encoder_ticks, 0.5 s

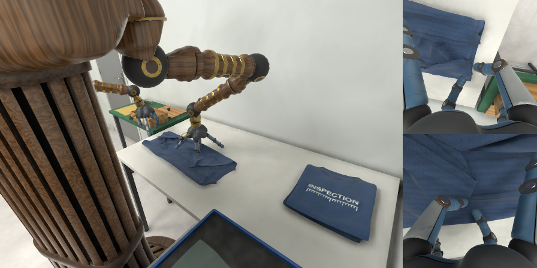R joints 42 83 -129 112 57 -55 72, 577 -181 24, 14 3 -99, 97 20 14, 21, tips 0 -20 179, 145 0 159, 0 21 179, -146 0 157. L joints 52 78 -111 102 75 -59 -10, 675 202 98, 12 -21 -97, -42 87 -24, 30, tips 0 25 179, 146 0 158, 0 -25 179, -145 0 158. Torso joints 440. Base. Camera -422 -579 694, 83 31 -47, 31 -95 -8
2531,2995,586,3319,2697,1420,2867,21,0,-20,179,145,0,159,0,21,179,-146,0,157,2636,2934,788,3206,2897,1378,1935,30,0,25,179,146,0,158,0,-25,179,-145,0,158,440,0,0,2048

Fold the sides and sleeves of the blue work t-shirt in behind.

2531,2995,586,3319,2697,1420,2867,22,0,-22,179,147,0,157,0,21,180,-146,0,157,2643,2946,794,3278,2835,1313,2217,30,0,25,179,145,0,158,0,-25,179,-146,0,158,440,0,0,2048
